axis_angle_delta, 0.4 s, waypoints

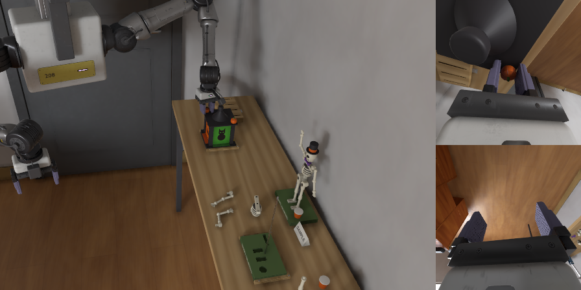R 579 -203 268, 0 0 -100, 0 100 0, 94. L 239 538 142, 0 0 -100, -2 -100 0, 30. Base. Camera 1611 -199 1166, -68 40 -62, 46 89 7

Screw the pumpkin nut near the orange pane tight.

right position: 0.0 0.0 0.0
left position: 0.0 0.0 0.0; rotation: 0.00 0.00 1.00 10.6; gripper: 4.1
base: 0.0 0.0 0.0
